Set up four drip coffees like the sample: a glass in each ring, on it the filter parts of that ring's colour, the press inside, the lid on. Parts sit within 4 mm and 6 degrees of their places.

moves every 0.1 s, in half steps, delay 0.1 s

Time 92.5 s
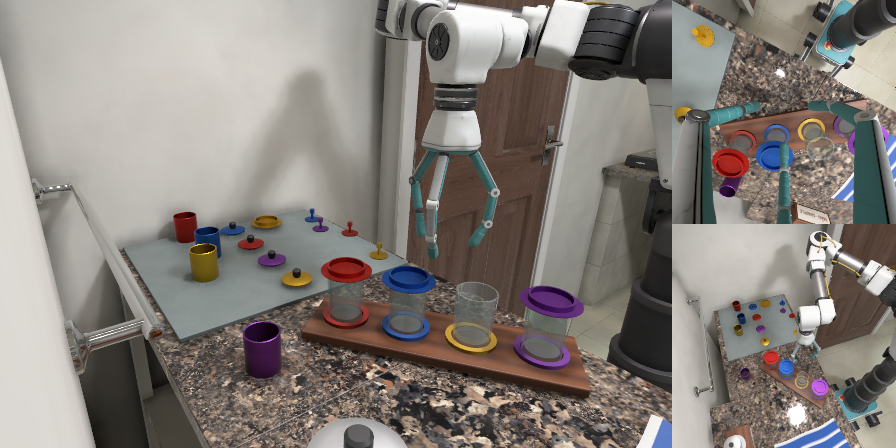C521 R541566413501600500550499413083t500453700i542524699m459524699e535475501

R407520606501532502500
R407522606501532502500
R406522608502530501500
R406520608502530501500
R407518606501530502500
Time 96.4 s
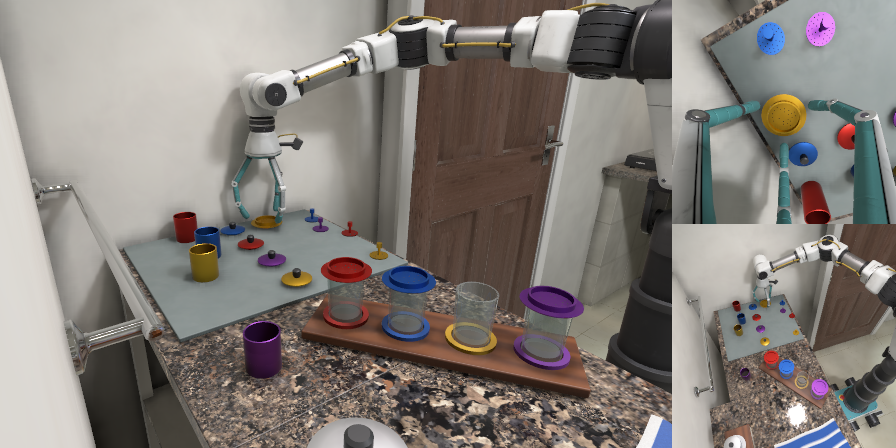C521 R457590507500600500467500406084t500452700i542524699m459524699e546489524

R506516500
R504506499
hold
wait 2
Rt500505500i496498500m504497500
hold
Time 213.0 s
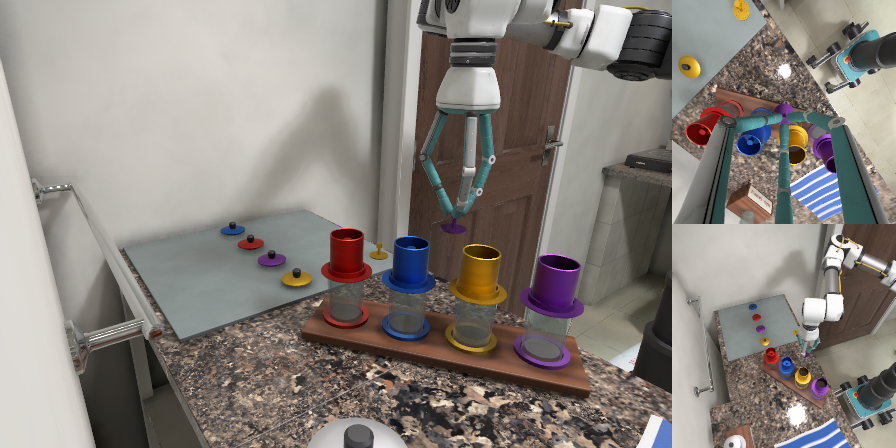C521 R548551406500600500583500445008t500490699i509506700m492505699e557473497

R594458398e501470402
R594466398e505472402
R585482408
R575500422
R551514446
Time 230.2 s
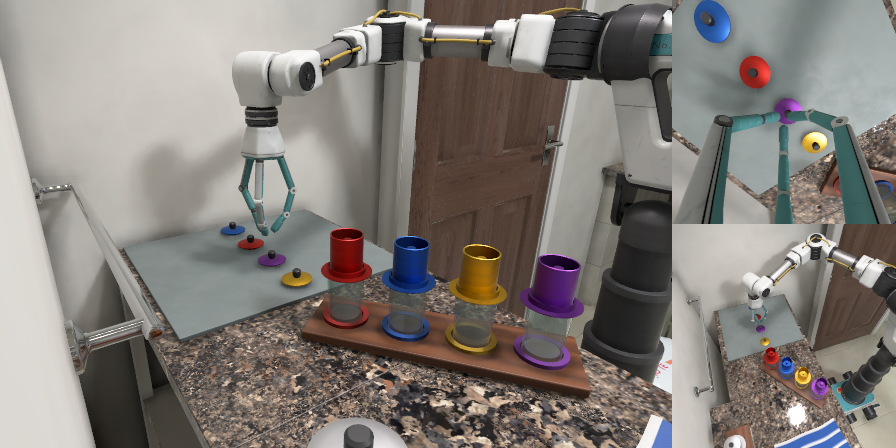C521 R466578455500600500583500445015t500486699i512507699m488506699e530487520

R473508544i505503500
R459514563
R449516575
R449516577
R459512561
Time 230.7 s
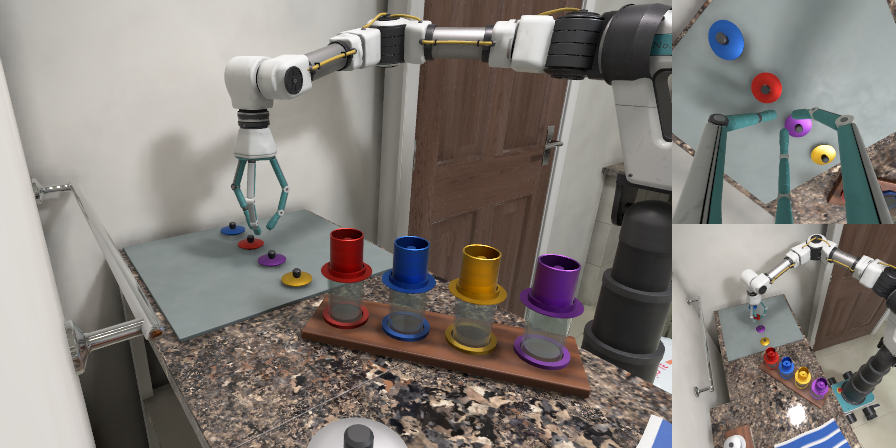C521 R460581464500600500583500445027t500480699i517510699m483510699e531489521

R473508544
R487502523
hold
hold
hold
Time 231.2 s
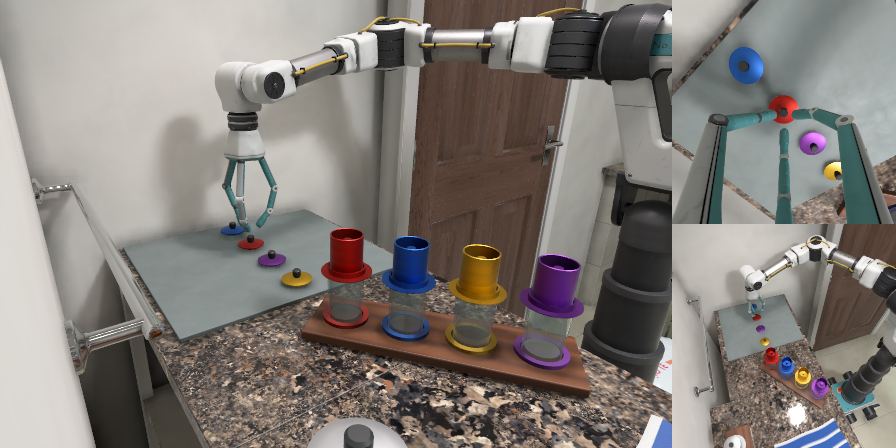C521 R454583473500600500583500445027t500480699i517510699m483510699e531491522

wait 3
R504496501
hold
hold
R501510502e493500490
R503524503
R503532503
R504532501
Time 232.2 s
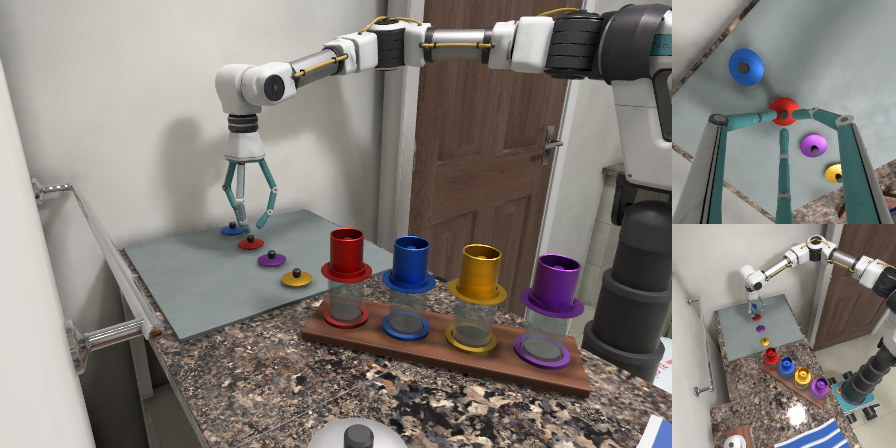C521 R453585474500600500583500445027t500480699i517510699m483510699e531490522

R504526501
R502518499
R502510499500500500500
hold
hold
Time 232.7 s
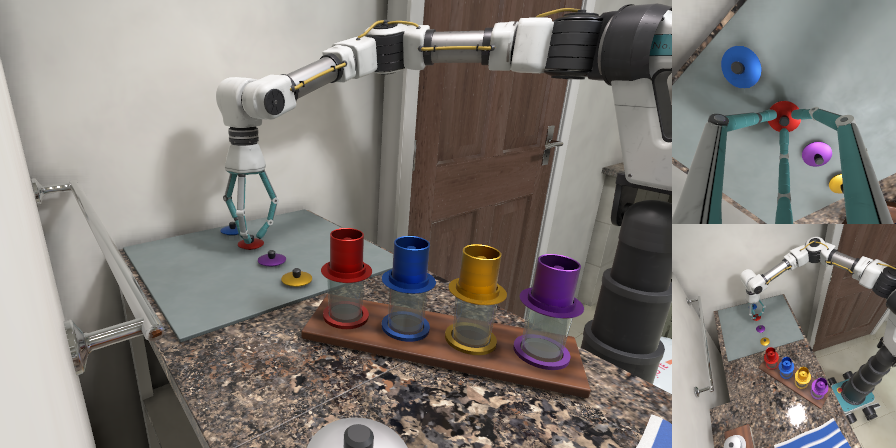C521 R453590474500600500583500445027t500480699i517510699m483510699e530492521

hold
R504496499
hold
Rt500504500i496498500m504498500
hold
Rt500504500i496498500m503498500
Rt500504500i496497500m503497500
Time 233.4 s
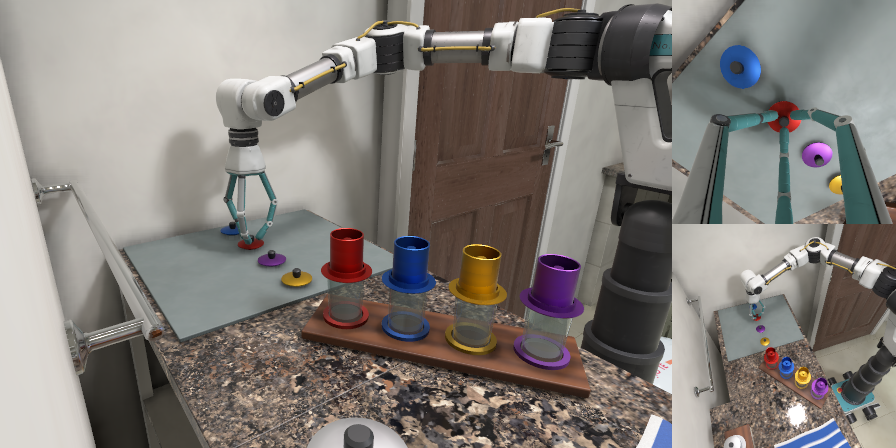C521 R453591474500600500583500445021t500484699i514509699m486509699e530492520

Rt500504500m503498500
Rt500504500i496498500m504498500
Rt500501500i499499500m501499500
Rt500504498i493496497m506496497
Rt500508497i488493495m511493495
Rt500510496i486492494m514492494
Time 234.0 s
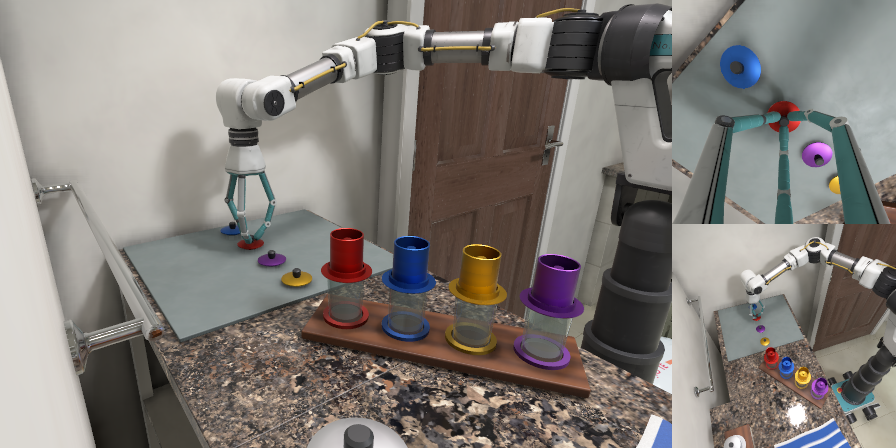C521 R453591474500600500583500445013t500487699i511506700m488507699e530492520

R504490499i487493495m513493495
R504480499
R512464489
R525448470
R541436445
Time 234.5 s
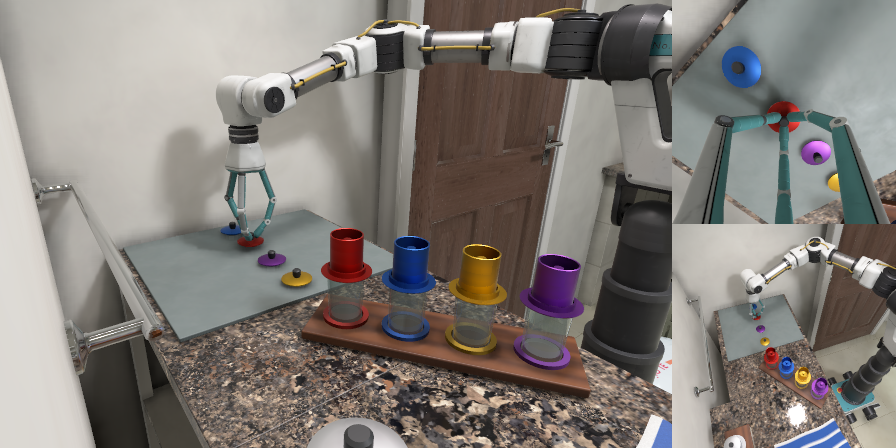C521 R454589473500600500583500445011t500488698i510506699m489506699e530492521

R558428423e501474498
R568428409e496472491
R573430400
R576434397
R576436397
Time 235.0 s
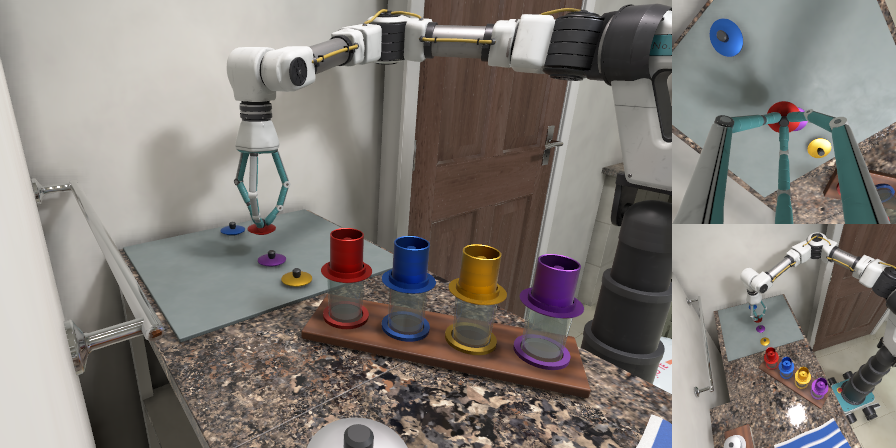C521 R464575459500600500583500445011t500488698i510506699m489506699e531487521

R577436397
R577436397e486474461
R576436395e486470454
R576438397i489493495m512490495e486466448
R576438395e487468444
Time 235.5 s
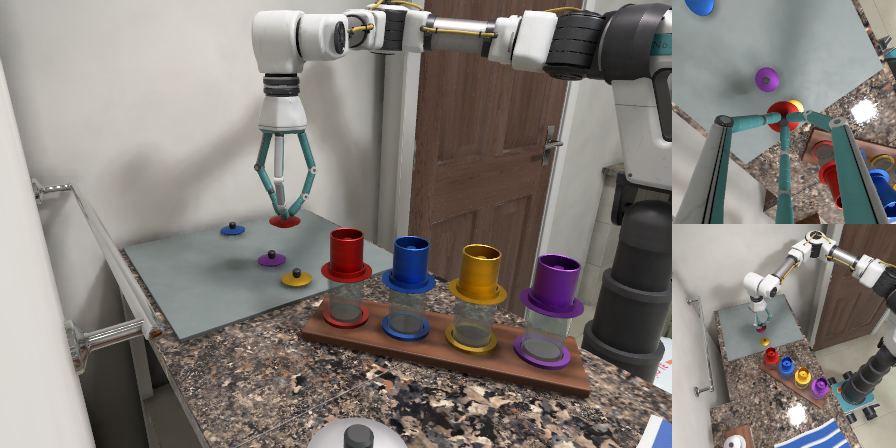C521 R479563437500600500583500445011t500488698i509506699m490508699e528481515

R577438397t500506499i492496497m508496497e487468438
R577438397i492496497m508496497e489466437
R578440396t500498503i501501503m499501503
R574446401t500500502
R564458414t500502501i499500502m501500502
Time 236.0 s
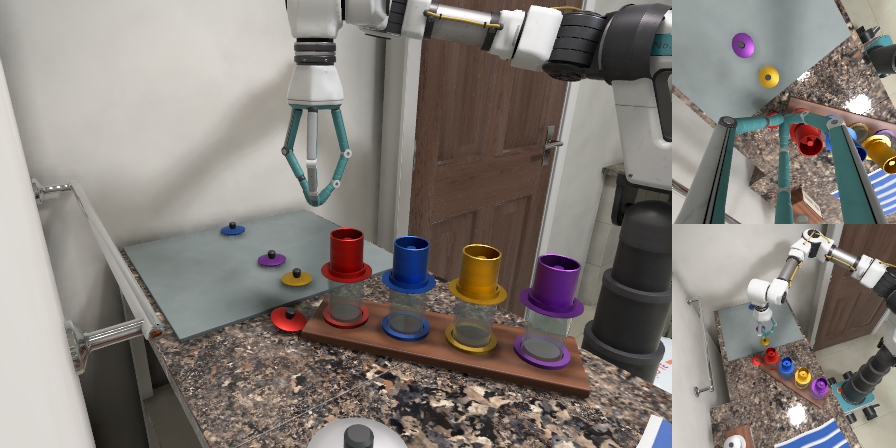C521 R494550416500600500583500445000t500493698i505502698m495503698e526474502

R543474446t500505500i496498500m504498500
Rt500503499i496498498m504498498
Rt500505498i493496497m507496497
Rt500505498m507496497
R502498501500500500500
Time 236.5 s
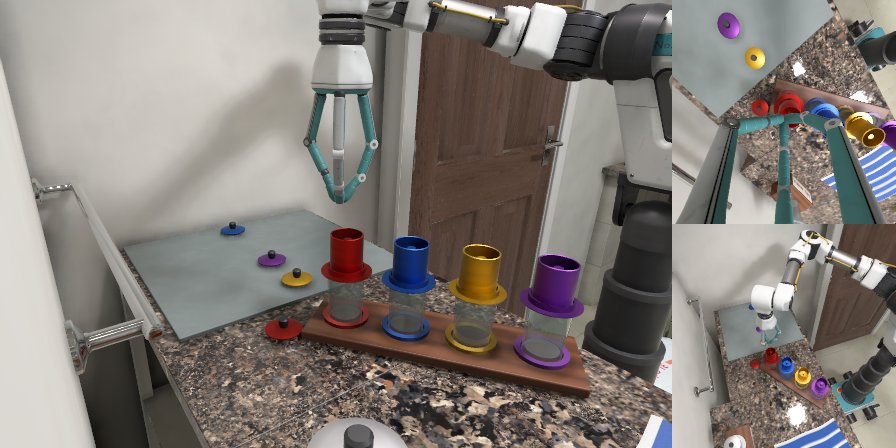C521 R502545404500600500583500445000t500494699i505503700m495503699e525471493

hold
R497502497500496500500t500501499i497498498m503498498
R488508492500492500500t500493500i505503500m495503500
R479516488500480500500t500487500i511506500m489506500
R469520485500468500500t500488500i512507500m489507500
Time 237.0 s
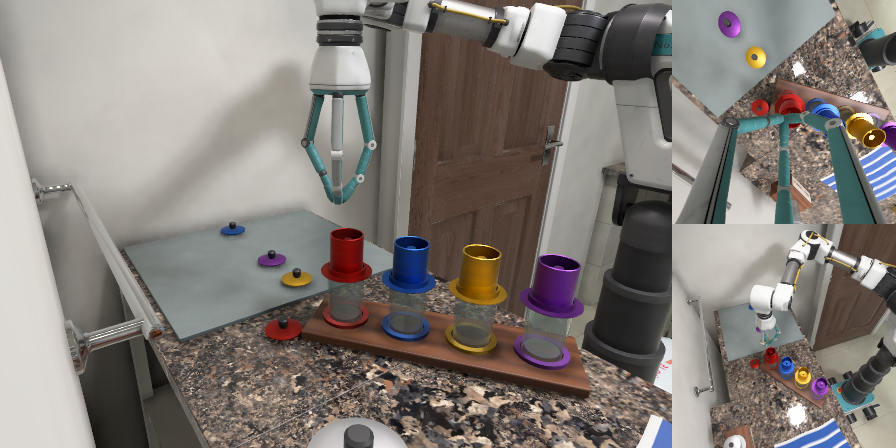C521 R501546404500600500584500446001t500493699i506503699m494503699e525471493

R465524484499458502500t500493500
R464524481499456502500
R466526482499454502500
R466526482500454500500
R465530484500454500500e496518472
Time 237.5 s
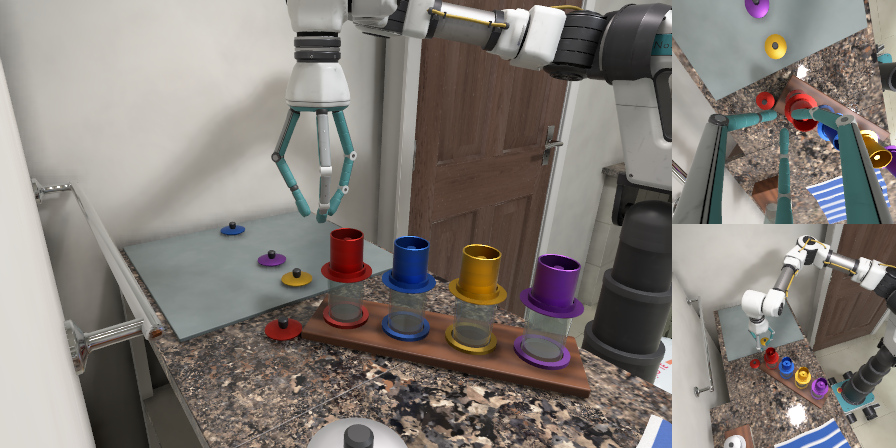C521 R494551401500600500596500471027t500481699i518510699m483510699e524475488

R465534484499454502500e496518472
R465546484499454502500e496524472
R466560482499456502500e495534467
R468582482500460500500e495546465
R471602485499468502500e495552467
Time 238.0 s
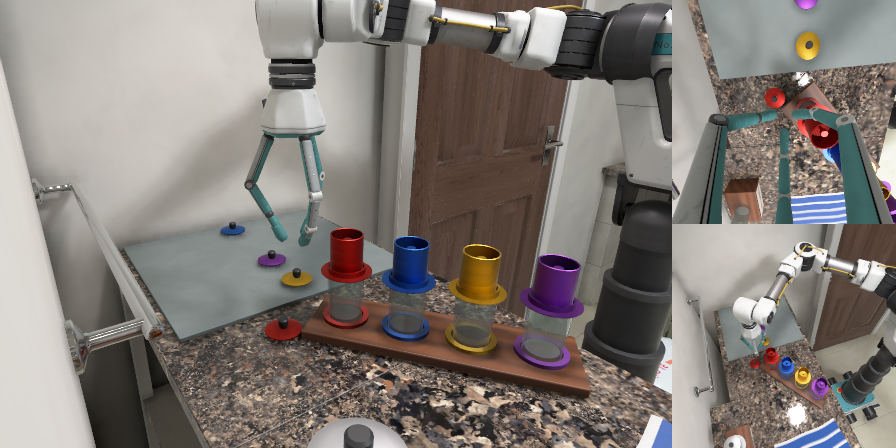C521 R486560397500600500600500503027t500481699i518510699m483510699e523480481

R480610490499478502500
R487604494
R495582496
R501558498
R502532499
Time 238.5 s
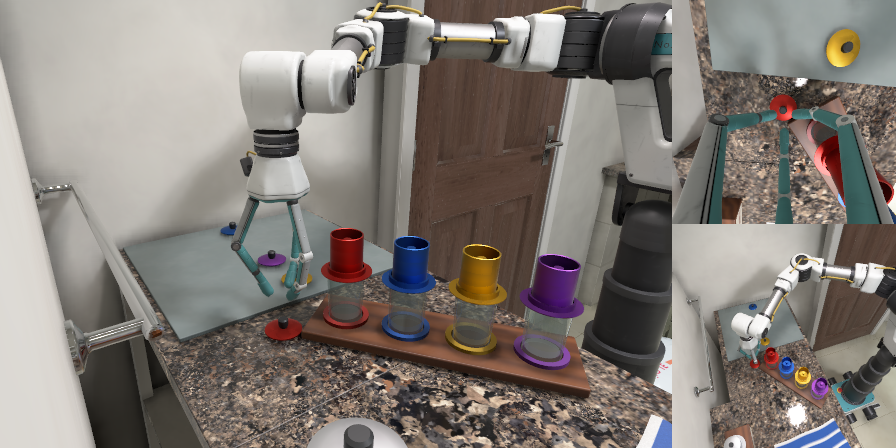C521 R481581395500600500598500519027t500481699i518510699m483510699e522490476

hold
hold
hold
hold
R504510501
R504522501
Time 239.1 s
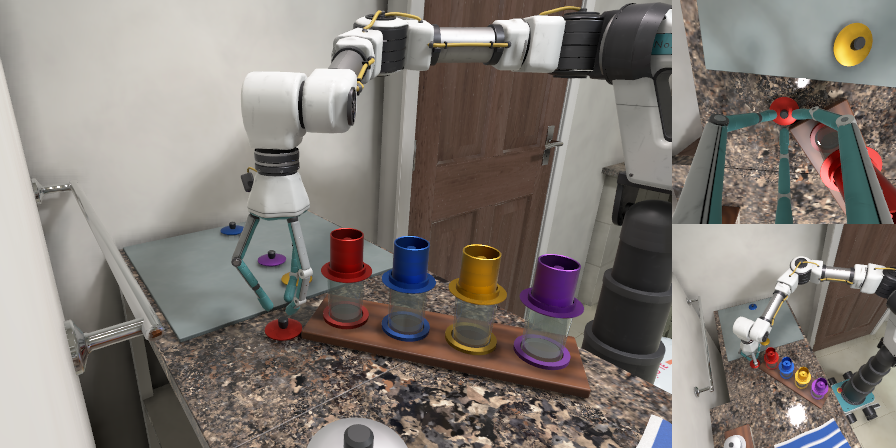C521 R481585395500600500598500519027t500481699i518510699m483510699e522492476

R504532501
R502532499
R504526499
R504520499
R502510499500500500500
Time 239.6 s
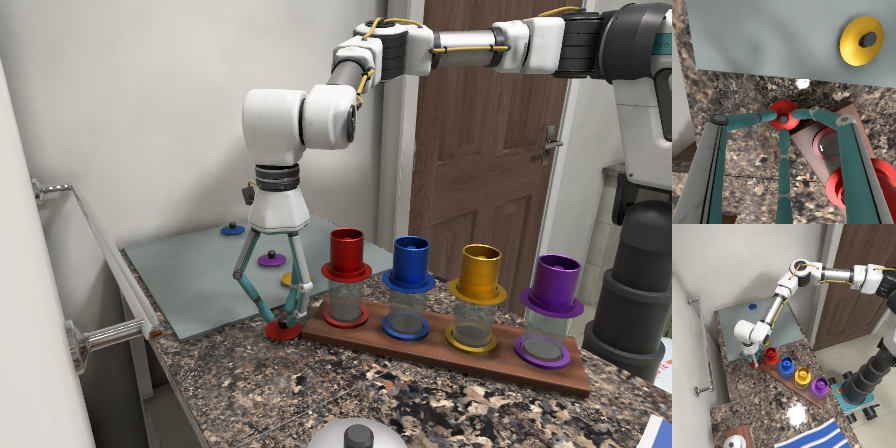C521 R481591395500600500598500519027t500481699i518510699m483510699e522495475

hold
hold
hold
hold
Rt500504500i496498500m503498500
hold
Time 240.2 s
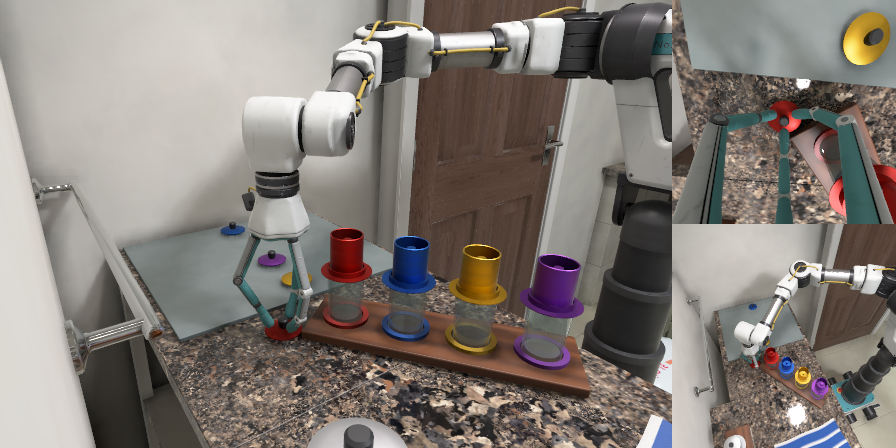C521 R481593395500600500598500519027t500481699i518510699m483510699e522496474

Rt500504500i496498500m503498500
Rt500504500i496498500m503498500
Rt500504500i496498500m503498500
Rt500504500i496498500m503498500
Rt500500501i500499500m503498500
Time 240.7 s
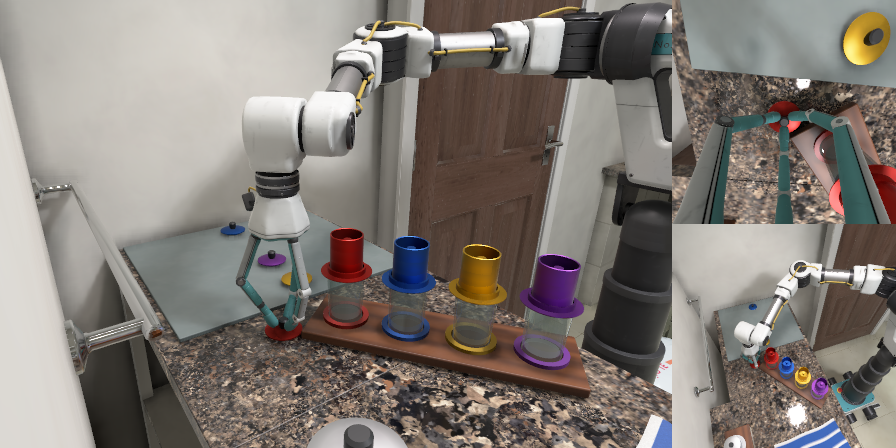C521 R481593395500600500598500519014t500487699i512507699m488507699e522496474

Rt500502499i497498499m502498499
R504498501t500507497i492495497m507496497
Rt500509497i490494496m509495497
R504492501t500507498
R504482501
R502462499m509495497e499482502
